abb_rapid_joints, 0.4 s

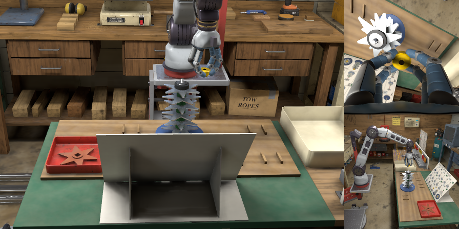R joints -3 19 94 1 66 -112, 817 28 276, 1 1 -100, -41 91 1, 16, tips 20 -15 145, 18 16 145, -18 14 145, -18 -15 145. Torso joints 422. Base. Camera 2215 -193 844, -88 7 -47, 7 100 3
MoveAbsJ [-2.7,19.3,93.8,0.6,66.5,-111.6], vmax, fine, tool0;
g_MoveTo 15.9;
Set_thumb [19.6,-15.4,144.9];
Set_index [18.4,16.5,145.0];
Set_middle [-18.4,14.4,144.7];
Set_ring [-18.4,-14.8,144.8];
Set_torso [421.8];
Set_base [0.0,0.0,0.0];

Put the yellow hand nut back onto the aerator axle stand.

MoveAbsJ [3.2,18.5,94.4,0.3,66.8,-154.1], vmax, fine, tool0;
g_MoveTo 1.0;
Set_thumb [17.8,5.7,133.9];
Set_index [19.4,-15.5,127.0];
Set_middle [-17.4,-13.9,130.4];
Set_ring [-17.4,15.2,128.8];
